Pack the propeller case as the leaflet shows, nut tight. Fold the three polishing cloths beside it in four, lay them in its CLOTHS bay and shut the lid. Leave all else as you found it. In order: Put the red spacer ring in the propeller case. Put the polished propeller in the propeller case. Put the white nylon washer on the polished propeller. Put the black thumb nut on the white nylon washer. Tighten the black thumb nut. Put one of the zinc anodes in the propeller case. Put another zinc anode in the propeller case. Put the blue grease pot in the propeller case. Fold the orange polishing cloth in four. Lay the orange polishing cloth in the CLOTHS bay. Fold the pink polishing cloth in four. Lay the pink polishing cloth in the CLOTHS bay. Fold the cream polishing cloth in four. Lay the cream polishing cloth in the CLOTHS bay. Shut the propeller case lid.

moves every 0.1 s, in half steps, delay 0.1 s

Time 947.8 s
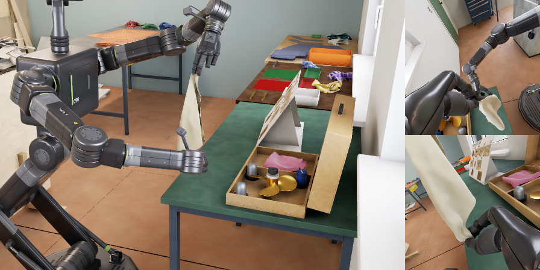C521 R487668611447554565577500563000t514537625i524547625m508548626r490543556l478542551e420628549 L497591630478597510510492599000t515457625i526450626m508450626r490457556l478458551e471579703

R504502511503500501500 L498498501496500501500
R504502511 L498496501496500500500
R504500511501500502500
R506500510503500501500 L498498501497500499500
R506502510503500501500 L497498499496500501500
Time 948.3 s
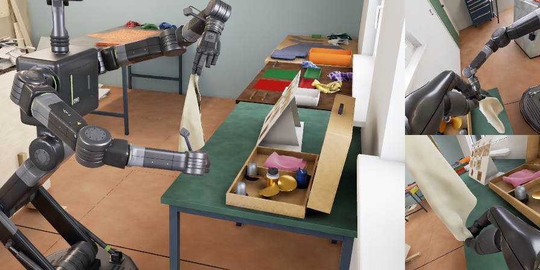C521 R489669614446552566577500563000t514537625i524547625m508548626r490543556l478542551e423629552 L497591630478597508510494599000t515457625i526450626m508450626r490457556l478458551e471580703

R506502510
R504502511501500502500 L498498501496500501500
R504500511 L498498501
R506502510503500501500 L498498501497500499500
R506500510503500501500 L497498499497500499500
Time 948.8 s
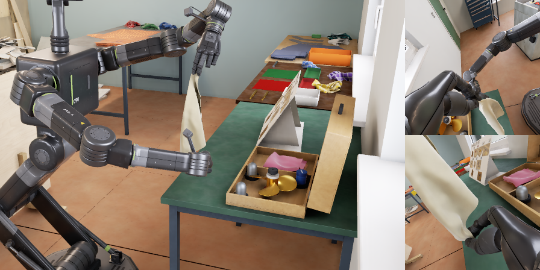C521 R491670616445550567577500563000t514537625i524547625m508548626r490543556l478542551e425630556 L497591630477597505510497599000t515457625i526450626m508450626r490457556l478458551e472580704

R504502511 L497498499496500500500
R504500509501500502500
R504500511503500501500
R504500511503500501500 L497498499497500499500
R503500507
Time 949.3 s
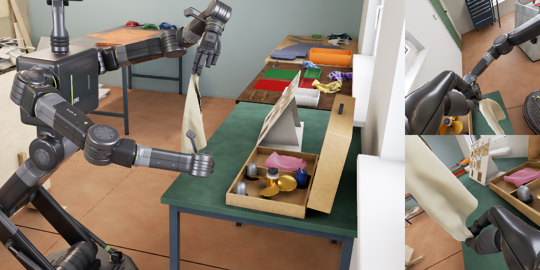C521 R493671619445548568577500563000t514537625i524547625m508548626r490543556l478542551e427631560 L497591629478597503510499600000t515457625i526450626m508450626r490457556l478458551e472581705

L498498501498500501500
hold
R498498501
hold
hold
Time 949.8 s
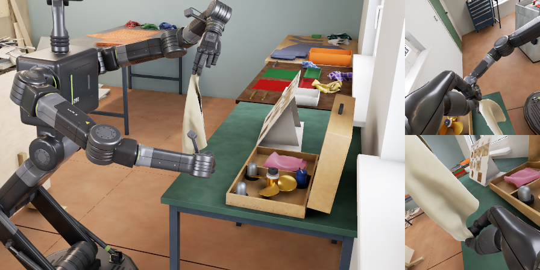C521 R493671619445548568577500563000t514537625i524547625m508548626r490543556l478542551e428632561 L497591629477597502510500600000t515457625i526450626m508450626r490457556l478458551e472581705

hold
hold
hold
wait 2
Rt502512495i499498499m498497497r500500502l500499501
Rt501499498i501513502m499509499r500499504l500499503
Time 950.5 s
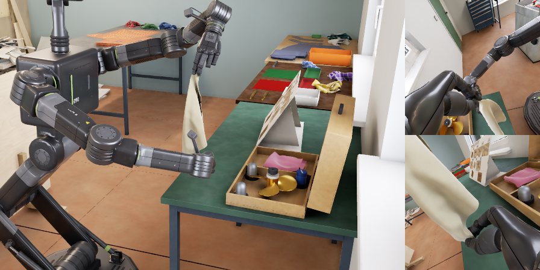C521 R493671619444548568577500563000t514537625i524547625m508548626r490543556l478542551e428632561 L497591629477597502510500600000t515457625i526450626m508450626r490457556l478458551e472581705

Rt501489499i500519501m499519500r501498508l501498507
Rt500486500i501520500m499520500r500499505l501499505
Rt500488501i499513499
Rm499505499r500500502l500500502
Rm500501500
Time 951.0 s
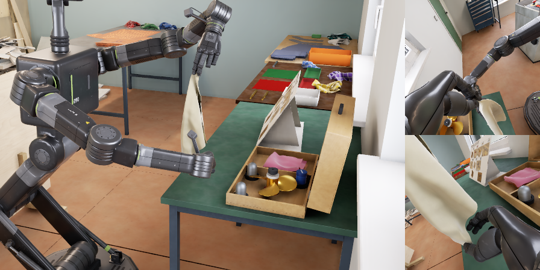C521 R493671619444548568577500563028t515525624i524568625m506569625r490541563l478540557e428632561 L497591629477597502510500600000t515457625i526450626m508450626r490457556l478458551e472581705

Rr500500502
Rr500500502l500500501
hold
Rr500499501
Rl501499501
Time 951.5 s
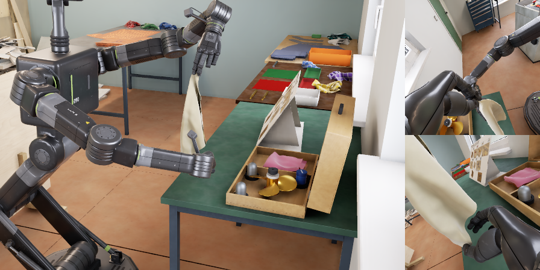C521 R493671619445548568577500563031t515524625i523570625m506570625r490541566l478540559e428632561 L497591629477597502510500600000t515457625i526450626m508450626r490457556l478458551e472581705

hold
hold
Re501508508
Re498516512
Re497522514
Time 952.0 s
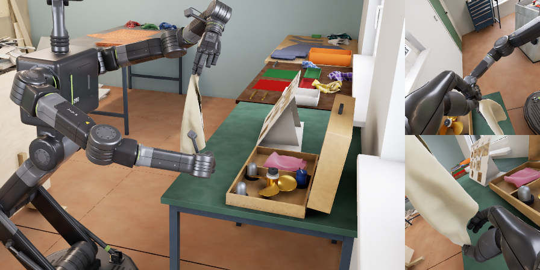C521 R493671619445548568577500563031t515524625i523570625m506570625r490540566l479539560e428632561 L497591629477597502510500600000t515457625i526450626m508450626r490457556l478458551e472581705

Re497526514
Re498526516
Re497524519
Re498522522
Re500522522
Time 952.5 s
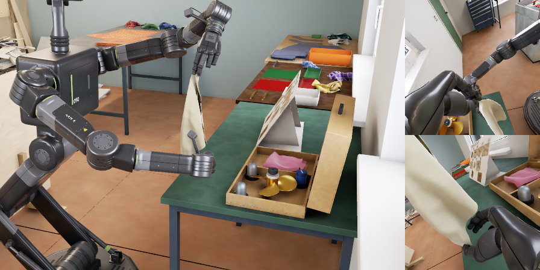C521 R493671619445548568577500563031t515524625i523570625m506570625r490540566l479539560e426638564 L497591629477597502510500600000t515457625i526450626m508450626r490457556l478458551e472581705

R498498501501500502500t500498500i500502500m500502500
R499494496e500510511 L498498501500496500500
R501492491500502500500e500504504 L498496501500494500500
R500492489e500502504 L498496501500492500500
R500492489500502500500 L498496501499492498500
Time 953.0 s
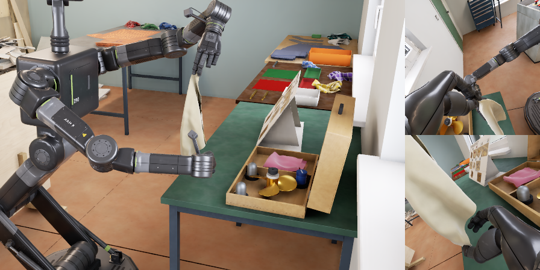C521 R494671619445547569578500563034t515522625i523571625m506571625r490540566l479539560e426642567 L498591629477597502508500600000t515457625i526450626m508450626r490457556l478458551e472582705

R501492491500504500500 L500496500499492498500
R501492491 L500498500500492500500
R500492489 L499496498500492500500
R499494487500502500500 L497498499500492500500
R500492489 L498498501500492500500
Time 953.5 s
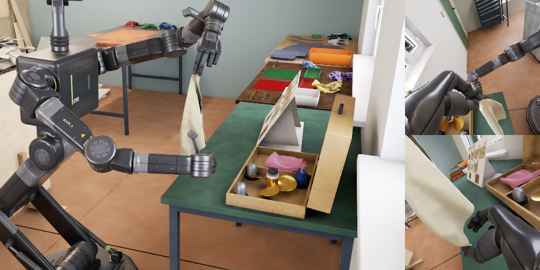C521 R494669616446547570579500561034t515522625i523572625m506572625r490540566l479539560e425642566 L498591628478597500501500600000t515457625i526450626m508450626r490457556l478458551e472581707

R500492489500504500500 L498498501500490500500
R501492491 L500496500500490500500
R500494489500504500500 L500496500500492500500
R501492491 L497496499500492500500
R500492489500502500500 L497498499500492500500
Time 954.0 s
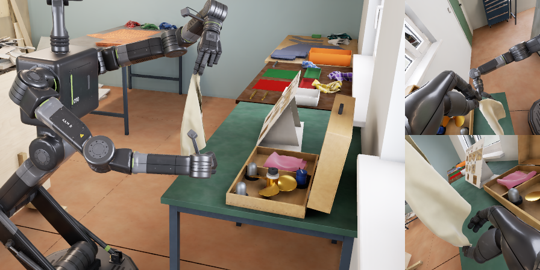C521 R495668613448547571581500559035t515522625i523572625m506572625r490540566l479539560e424641565 L498591628478597499494500600000t515457625i526450626m508450626r490457556l478458551e472581709

R500492489500502500500 L500498500500492500500
R500492489500504500500 L500498500500492500500
R500492489500504500500 L500496500500492500500
R500492489500504500500 L497496499500490500500
R498492490500504500500 L497496499500490500500e498494507
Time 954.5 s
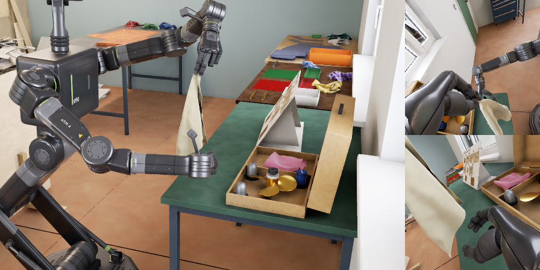C521 R496667610450547573582500557035t515522625i523572625m506572625r490540566l479539560e424641563 L499591628477597497486500599000t515457625i526450626m508450626r490457556l478458551e472581710

R499490492500506500500 L499498498500492500500e498494505
R498490490500506500500 L500498500500492500500e498494505
R498494490 L500500500500490500500
R498492490500506500500 L500496500500490500500
R497488493500506500500 L499496498502490499500
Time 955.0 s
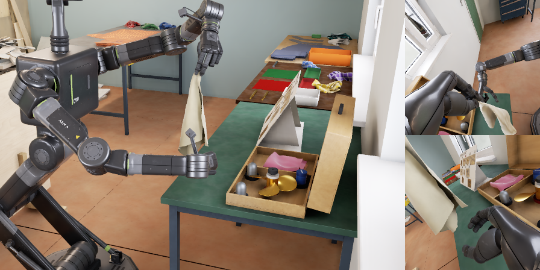C521 R496665608453547574584500554035t515522625i523572625m506572625r490540566l479539560e422641561 L499591627478597496479500598000t515457625i526450626m508450626r490457556l478458551e472580712

R494490491500508500500 L499498498502490499500
R496490489502508499500 L499498498502492499500
R496490489500508500500 L500498500500492500500
R496490491500506500500 L499496498500490500500
R496490491500506500500 L500496500500490500500
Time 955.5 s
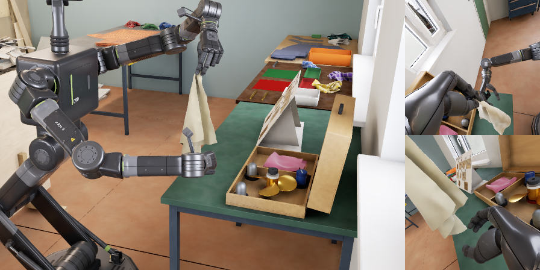C521 R496663605457547577588500548035t515522625i523572625m506572625r490540566l479539560e418643557 L500590626478597495471499596000t515457625i526450626m508450626r490457556l478458551e471579712

R497490493500508500500 L500498500500490500500
R496490491500508500500 L500498500500490500500
R496490491500508500500 L499498498500490500500
R496490491500508500500 L499496498500490500500
R496490491500508500500 L500498500502490499500
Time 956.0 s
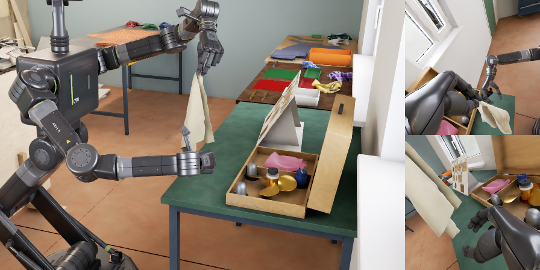C521 R496661603462547580591500542035t515522625i523572625m506572625r490540566l479539560e415644554 L500590626478597493462498593000t516457625i526450626m508451626r490457556l478458551e471579713

R494490491500508500500 L500498500502490499500
R494490491500508500500 L500498500500490500500
R496490491500508500500 L500496500500490500500
R497490493500508500500 L500496500500490500500
R497490493500508500500 L499498498500490500500
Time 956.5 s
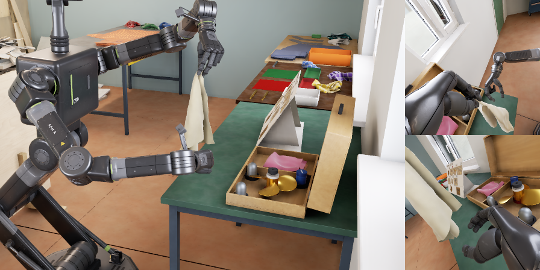C521 R495659600468547583593500536035t515522625i523572625m506572625r490540566l479539560e411645550 L501590625479597492454498589000t516457625i526450626m508451626r490457556l478458551e471578714

R496490491500508500500 L499498498500490500500
R496490491500508500500 L500496500502490499500
R494490491500508500500 L500496500502490499500
R494490491500508500500 L500498500500490500500
R496490491500508500500 L499498498500490500500
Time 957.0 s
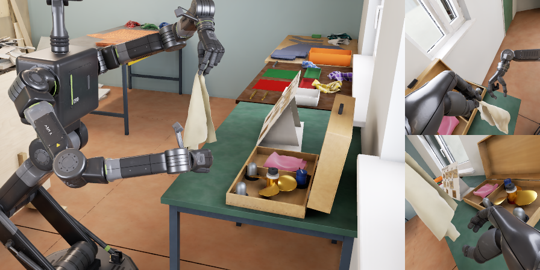C521 R495657598474547585596501529035t515522625i523572625m506572625r490540566l479539560e407645548 L501590624480598491447497585000t516457625i526450626m508451626r490457556l478458551e470577714

R497488493500508500500e486496486 L500498500500490500500
R497488493500510500500e485494484 L500498500500490500500
R494490491500508500500 L500498500500490500500
R495490493500508500500 L500496500502492499500
R497490493499508498500 L500496500502492499500
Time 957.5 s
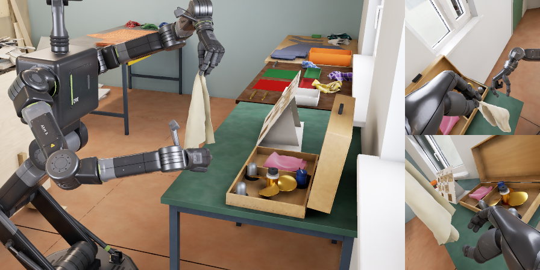C521 R495655595480546586598501522035t515522625i523572625m506572625r490540566l479539560e404645544 L502590624481597489440497580000t516457625i526450626m508451626r490457556l478458551e470576714

R497490493499508498500 L500498500500490500500
R495490493500508500500 L500498500500488500500
R494490491500508500500 L500498500500488500500
R495488493500510500500 L500496500500490500500
R495490493500510500500 L500498500500490500500
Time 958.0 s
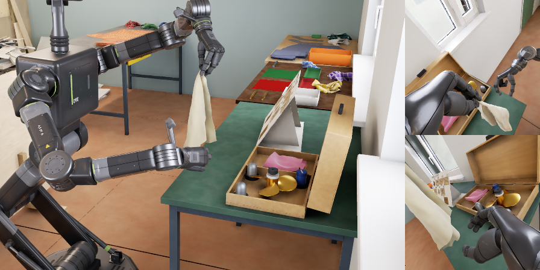C521 R494653593487547587599500515035t515522625i523572625m506572625r490540566l479539560e400645542 L502590623482598488433496574000t516457625i526450626m508451626r490457556l478458551e470574714

R495490493502510499500 L500498500502488499500
R493490494502510499500 L499498498502488499500e496486495
R493488494502510499500 L501496497501486502500
R493486494500510500500 L501496497501486502500
R492488497502512499500 L502498499500486500500
